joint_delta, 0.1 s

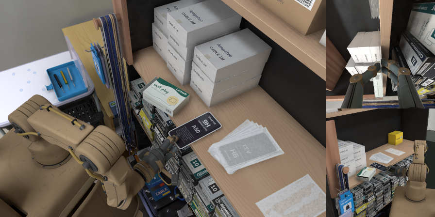R joints 93 68 116 63 110 -40, 270 -281 344, 98 -19 0, 0 0 -100, 0, tips 0 -5 121, 10 5 122, -10 6 123. Torso joints 378. Camera -132 -469 1029, 54 32 -78, 51 -86 0

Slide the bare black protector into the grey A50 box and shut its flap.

R545487526461498488500t500510495i500492497m500494497
